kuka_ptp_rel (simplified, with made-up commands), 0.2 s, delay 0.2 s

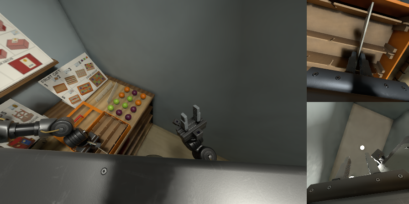R joints -21 -1 -8 129 -35 53 -6, 286 -109 482, 18 30 94, -56 82 -15, 40. L joints 42 68 -96 124 -52 -40 -163, 235 390 61, 0 0 -100, -91 41 0, 11. Torso joints 900. Base. Camera 121 4 783, 56 3 -83, 5 -100 0

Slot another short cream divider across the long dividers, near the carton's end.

L: PTP_REL {A1 2.50, A2 2.05, A3 0.77, A4 3.88, A5 -4.46, A6 0.92, A7 4.14}
L: GRIP(10.0)
